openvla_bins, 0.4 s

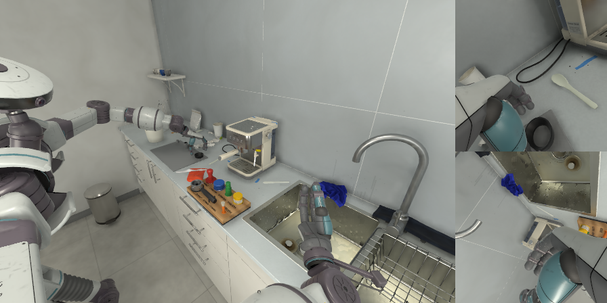R 239 111 578, 6 -95 31, 7 31 95, 36, tips 21 30 153, 34 86 155, 9 86 155. L -206 -8 1449, 5 89 45, -78 32 -54, 84, tips 22 -6 153, 33 -110 155, 9 -111 154. Base. Camera 696, -5 -89 -45

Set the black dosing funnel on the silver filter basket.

128 128 128 128 128 128 77 128 128 128 128 128 128 128 128 128 128 129 129 128 128 128 175 128 126 128 128 130 128 128 130 128 128 128 128
